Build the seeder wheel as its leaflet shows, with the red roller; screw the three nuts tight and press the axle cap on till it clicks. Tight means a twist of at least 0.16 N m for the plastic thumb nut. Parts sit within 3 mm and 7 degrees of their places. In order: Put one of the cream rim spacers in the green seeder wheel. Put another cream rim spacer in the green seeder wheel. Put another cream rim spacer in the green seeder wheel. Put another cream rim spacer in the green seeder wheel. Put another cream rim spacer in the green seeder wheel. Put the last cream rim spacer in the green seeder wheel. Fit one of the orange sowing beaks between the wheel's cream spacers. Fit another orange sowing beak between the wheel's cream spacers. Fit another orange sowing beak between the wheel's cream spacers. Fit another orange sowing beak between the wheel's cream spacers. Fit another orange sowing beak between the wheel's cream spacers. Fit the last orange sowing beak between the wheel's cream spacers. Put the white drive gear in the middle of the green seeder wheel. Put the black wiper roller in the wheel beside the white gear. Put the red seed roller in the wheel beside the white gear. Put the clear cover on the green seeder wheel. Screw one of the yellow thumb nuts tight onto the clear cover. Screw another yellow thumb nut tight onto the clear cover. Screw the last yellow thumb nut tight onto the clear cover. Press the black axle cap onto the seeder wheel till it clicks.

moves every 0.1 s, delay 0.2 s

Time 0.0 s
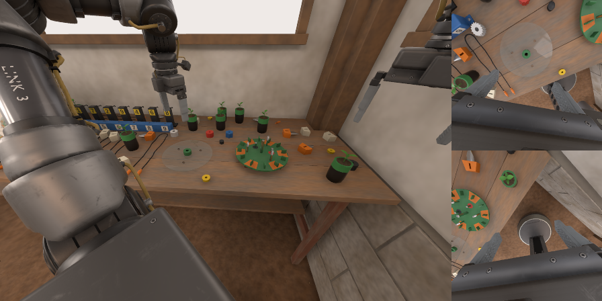C536 R581533316500600500571500430110e561477242 L456551375500600500571500430110e415482326 E544537

hold
R500499500 L500499500
R500496500e500496500 L500496500e500496500
R500491500e500491500 L500491500e500491500
R500487499e500486500 L500487499e499487500
R500483499e500483500 L500483499e499483500
R500479499e500479500 L500479499e500479500
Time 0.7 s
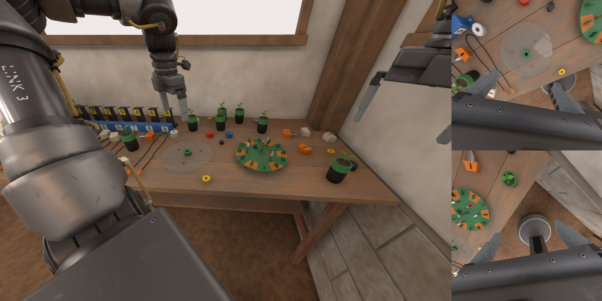C536 R581533316500600500571500430110e561477242 L456551375500600500571500430110e416482326 E544537

R500475500e500477500 L500475500e501476499
R500472500e499477500 L500472500e503474498
R500473500e499477500 L500473500e502475498
R500474500e499477500 L500474500e502476499
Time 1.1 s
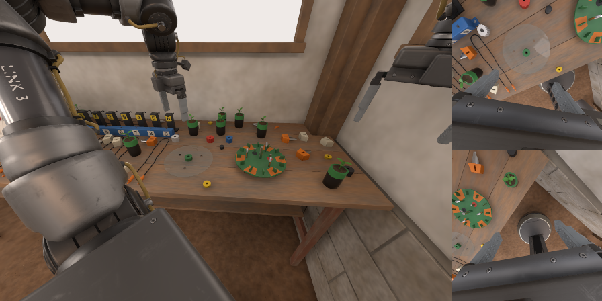C536 R581533316500600500571500430110e561477242 L456551375500600500571500430110e416482326 E544537

R500477500e500478500 L500476500e500477500
R500478500e500478500 L500478500e499478501
R500478499e500477500 L500478500e499478501
R500477499e500477500 L500477499e500477500
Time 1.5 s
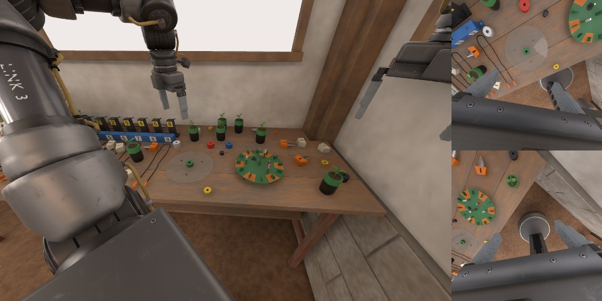C536 R581531316500600500571500430110e560477242 L456549375500600500571500430110e416481326 E544537

R500478500e500477500 L500477499e500477500
R501477500e500477500 L500477499e500477500
R501478500e500477500 L500478500e500478501
R500476500e500477500 L500476500e501477500
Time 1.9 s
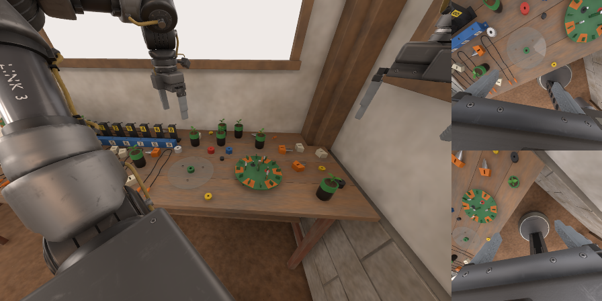C536 R581532316500600500571500430110e560476242 L456550375500600500571500430110e416480325 E544537

R500477499e500477500 L500477500e500477500
R500478499e500477500 L501478500e500477500
R500478499e500477500 L500477500e500477500
R500477500e500477500 L500477500e500477500
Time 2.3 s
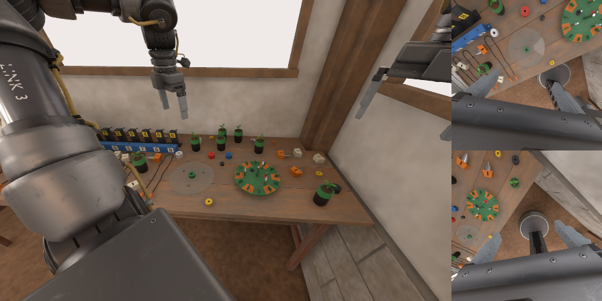C536 R581531316500600500571500430110e560477242 L456549375500600500571500430110e416481325 E544537

R500476500e500477500 L500476500e500477500
R500478500e500477500 L500478499e499478501
R500477500e500477500 L500477499e500477500
R500477500e500477500 L500477500e500477500
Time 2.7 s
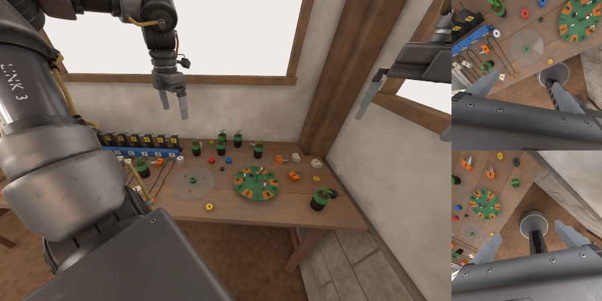C536 R581532316500600500571500430110e560477242 L456550375500600500571500430110e416481326 E544537

R500476500e500477500 L500476500e501477500
R500477499e500477500 L501477500e500477500
R500477499e500477500 L500477499e500477500
R500478500e500477500 L500478500e500477500
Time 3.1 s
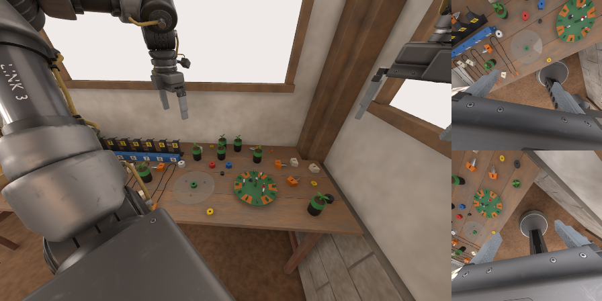C536 R581532316500600500571500430110e560477242 L456550375500600500571500430110e416481326 E544537

R500477500e500477500 L500476500e500477500
R501477500e500477500 L500477500e500477500
R501476500e500477500 L500476499e500477500
R500477499e500477500 L500477499e500477500
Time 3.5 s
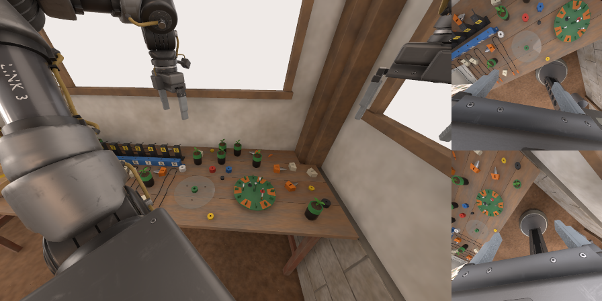C536 R581532316500600500571500430110e561477242 L456550375500600500571500430110e416481326 E544537

R500479499e500477500 L500479500e499478501
R500483499e502477500 L500483500e497480503
R500487500e502482500 L500487500e497485503
R500492500e501489500 L501492500e498491501
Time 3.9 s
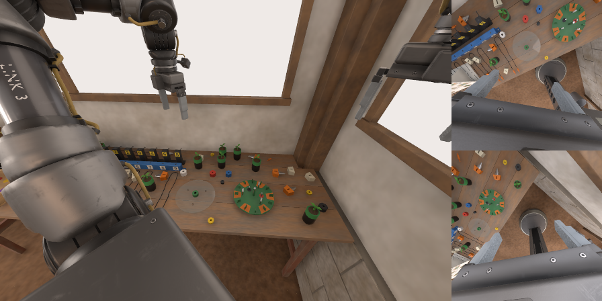C536 R581532316500600500571500430110e560477242 L456550375500600500571500430110e416481326 E544537

Re500497500
hold
hold
R500499500 B500500502
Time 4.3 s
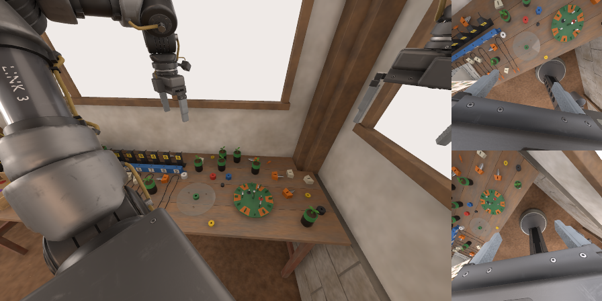C536 R581534316500600500571500430110e561477242 L456552375500600500571500430110e415482326 E544537

B499500509
B497500519
L498499499 B495500530
B494500540
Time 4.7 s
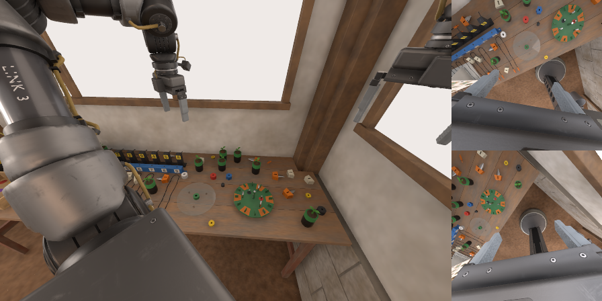C536 R581533316500600500571500430110e561477242 L456551375500600500571500430110e415482326 E544537

L496499499 B493500550
R498499500 L497500499 B492500558
B490499564
R499500500 B489499571
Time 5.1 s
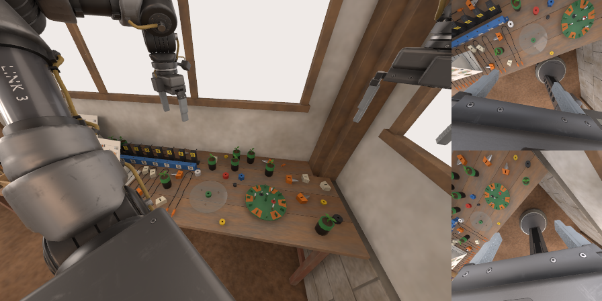C536 R581533316500600500571500430110e561477242 L456551375500600500571500430110e415482326 E544537

L499499499 B489499576
B489499580
L499499499 B488499583
R500499500 B487499585
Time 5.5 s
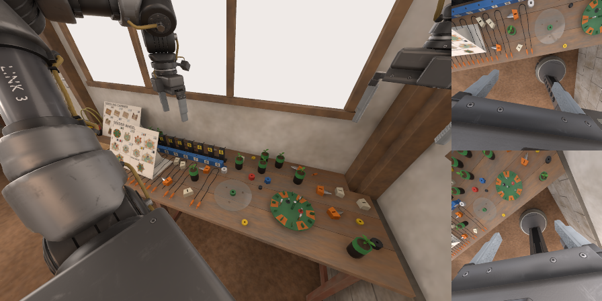C536 R581534316500600500571500430110e561477242 L455551375500600500571500430110e415482326 E544537

B487499585
B487499583
B488499581
B489499576
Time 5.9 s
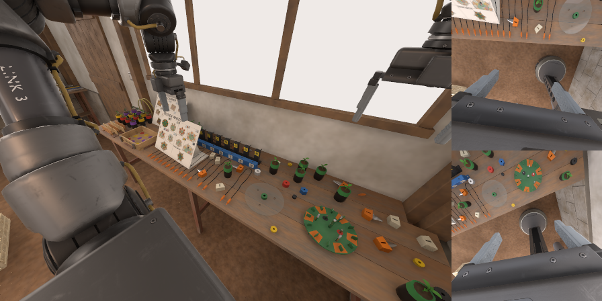C536 R581533316500600500571500430110e561477242 L455551375500600500571500430110e415482326 E544537

B490499570
B490499566
R502500499 B491499558
B493500549
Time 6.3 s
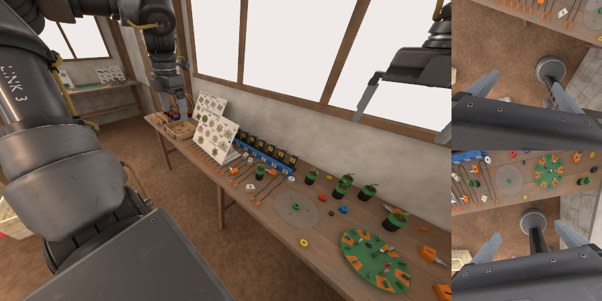C536 R581533316500600500571500430110e561477243 L455551375500600500571500430110e415482326 E544537

R501500498 B494500540
L503500500 B495500531
B497500522
R503500499 B499500511
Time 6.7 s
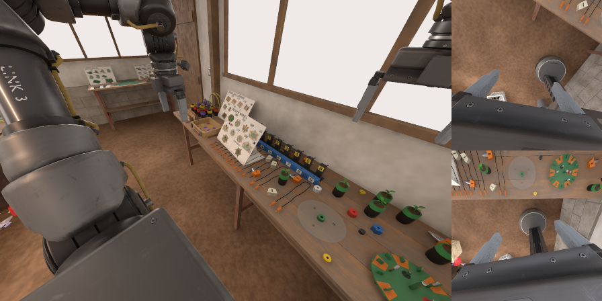C536 R581533316500600500571500430110e561477243 L455551375500600500571500430110e416482326 E544537

L503499500 B504500500
B513500491
B525499483
B537499476
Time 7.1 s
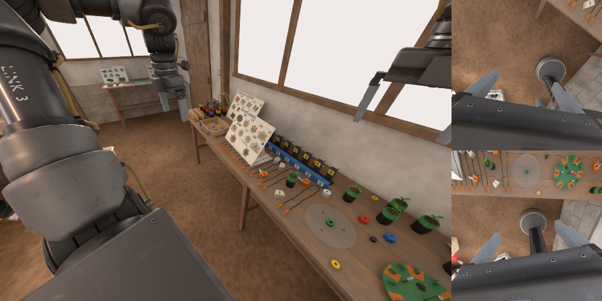C536 R581533316500600500571500430110e562477243 L456551375500600500571500430110e416482327 E544537

R507503504 L506502505 B548499470
L506502504 B556498466
B562498460
R502500499 B566497458
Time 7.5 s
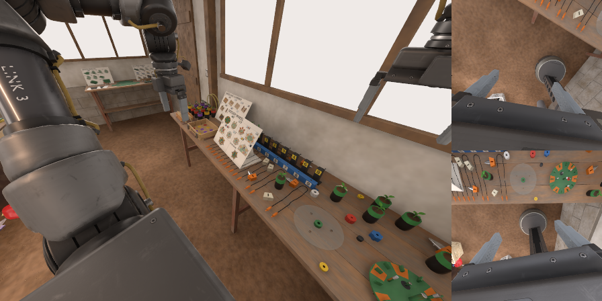C536 R581533316500600500571500430110e562477243 L456551375500600500571500430110e416482327 E544537

B568497457
B567497457
B565498460
L501499500 B558498464
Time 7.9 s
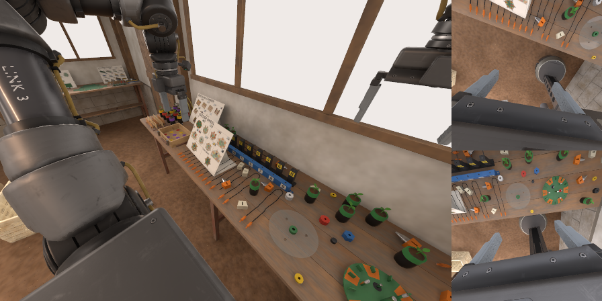C536 R581533315500600500571500430110e561477242 L456551375500600500571500430110e416482326 E544537

L499499499 B550498468
B540499474
B529499483
R495497496 L495498495 B517499490
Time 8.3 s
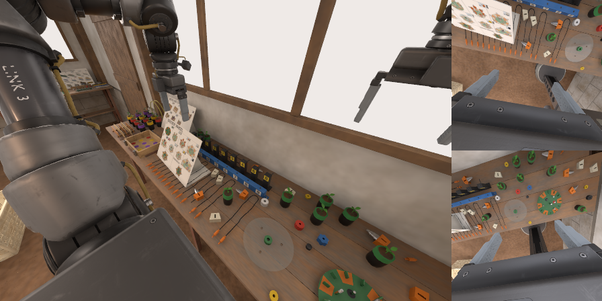C536 R581534315500600500571500430110e560477241 L456552375500600500571500430110e415482325 E544537

hold
L495499497
hold
hold
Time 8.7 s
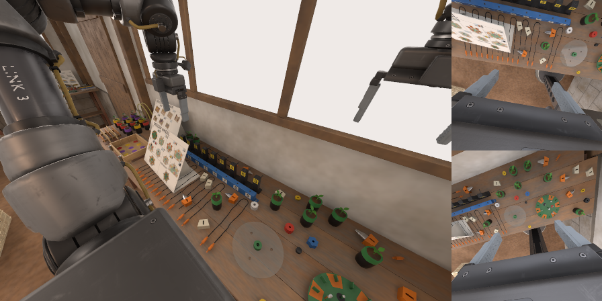C536 R581534316500600500571500430110e560477242 L456551375500600500571500430110e415482326 E544537

hold
hold
hold
hold
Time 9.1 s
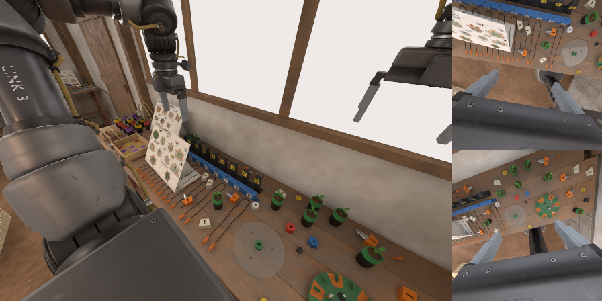C536 R581533316500600500571500430110e561477243 L456551375500600500571500430110e416482326 E544537

hold
hold
hold
B500500500 E494502
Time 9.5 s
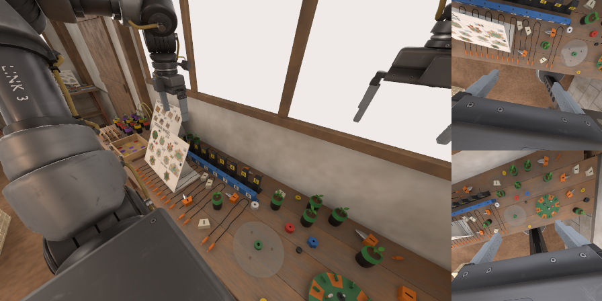C536 R581533316500600500571500430110e561477242 L456551375500600500571500430110e416482326 E544537

E472508
E440517
E405527
E380534
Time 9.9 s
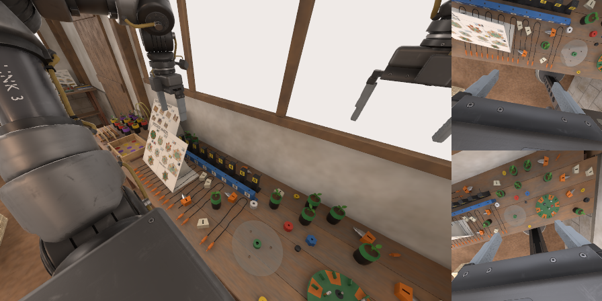C537 R579533318500600500573500432110e560477244 L452551374500600500573500432110e413482324 E543537

E370537
E378534
E401528
E436518
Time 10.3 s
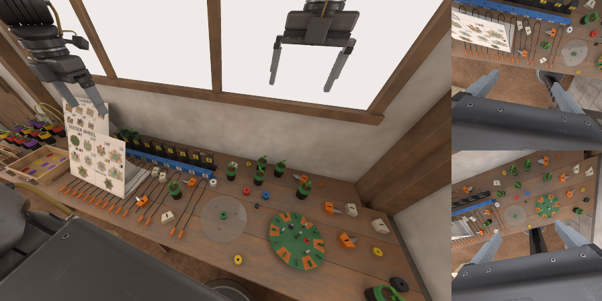C544 R534531345500600500595500469110e549475271 L395549342500600500595500469110e381479281 E518544

hold
hold
hold
hold
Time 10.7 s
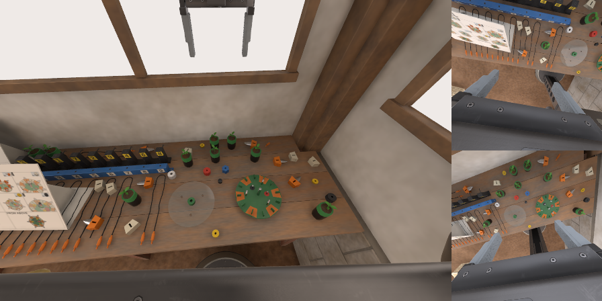C549 R493529352500600500600500503110e532473287 L364547303500600500600500503110e371478240 E498550

hold
hold
R507506501500504500460 L500509496500499500460e498502496
R515513503500509500460 L498521492500499500460e494505491
R527523505500517500460 L497537487500498500460e483516487
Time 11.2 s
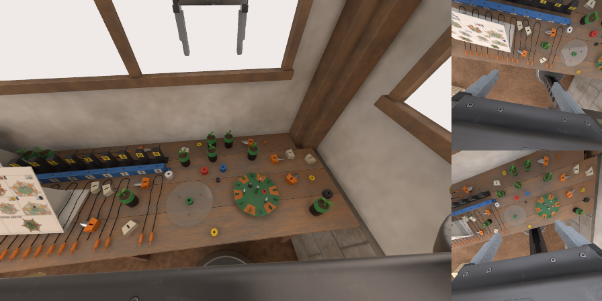C549 R492529352500600500600500504110e532473287 L363547301500600500600500504110e371477238 E497550

R536531508500523500460 L496549483500497500460e478521485
R545540510500528500460 L495560479500496500461e474527484
R550545511500532500471 L494566477500496500500e471533484
R553547511500534500500 L495569476500496500500e468541486
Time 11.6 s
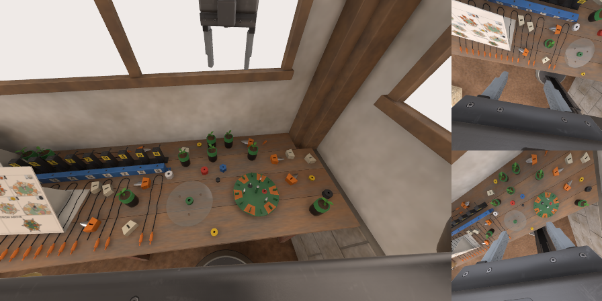C549 R503539354500600500598500479072e539472290 L361563295500600500600500507067e366483234 E497550

R553547511500534500500 L495569476500496500500e469545488
R553547511500534500500e554524532 L494569476500496500500e473545490
R553547511500533500500e559535537 L494568476500496500500e477543492
R554547512500533500500e560542536 L495569477500495501500e480541495
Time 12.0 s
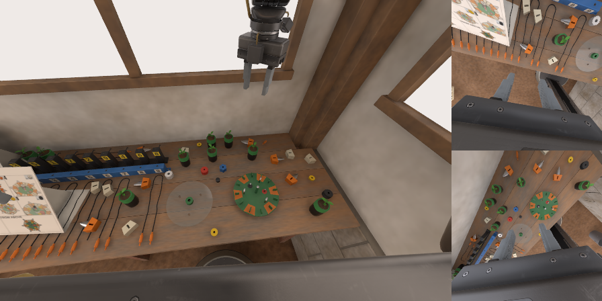C549 R523558359500600500578500438050e557475299 L359590286501600500599500513050e354498228 E497550

R555548512500534499500e556545530 L496570481500495501500
R554548512500534499500e550542522 L498570493500495501500
R553547511500534500500 L501567508500494500500
R553547511500534500500 L506557531500494500500e481583528
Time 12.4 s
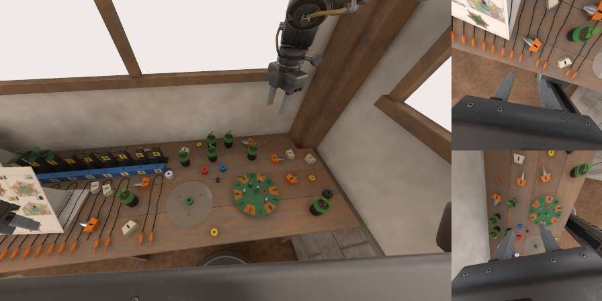C549 R545576363500600500542500409050e581490313 L357618278500600500598500519050e345514226 E497550

R550545511500532500500 L509543547500494501500
R536533508500523499500 L509524543500496501500
R522520505500513500500 L506510528500497501500
R513510502501507500500 L504501517e502521515
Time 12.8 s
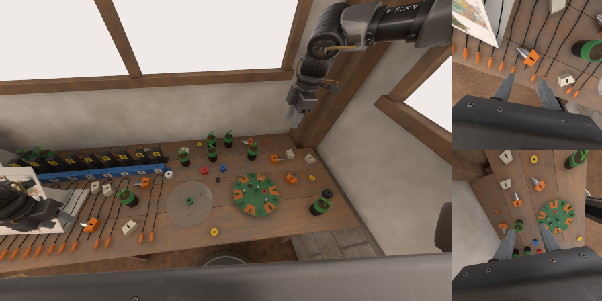C549 R563592367500600500503500400050e597505317 L359637288501600500597499526050e339545236 E497550

R511507500501507500500 L503500513e501505515
R510508501500507499500 L503500514500499500500e501501514
R510510503500507500500e507511502 L503502515500499500500e502502515
R510510504500506500500e509513502 L503503515500499500500e502503515
